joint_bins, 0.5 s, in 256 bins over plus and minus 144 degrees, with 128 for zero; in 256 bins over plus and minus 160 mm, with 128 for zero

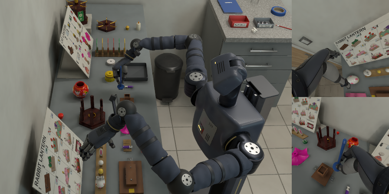R joints 83 118 -95 94 132 -52 -24, 324 -584 119, 6 43 -90, 99 -14 0, 0, tips 15 38 125, 16 57 126, 6 44 69, -10 41 62, -21 40 56. L joints 99 13 -65 79 59 -101 57, 610 20 342, 0 0 -100, -100 0 0, 96, tips 15 12 123, 21 -106 124, 4 -106 125, -13 -107 122, -28 -104 102. Torso joints 630. Base. Camera 804 872 1429, -30 -67 -68, -93 35 6

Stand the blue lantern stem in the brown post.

129 128 129 128 129 121 122 1 128 128 128 128 128 128 128 128 128 128 128 128 128 128 128 128 128 128 128 128 128 128 255 128 128 128 128 128 128 128 128 128 128 128 128 128 128 128 128 128 128 128
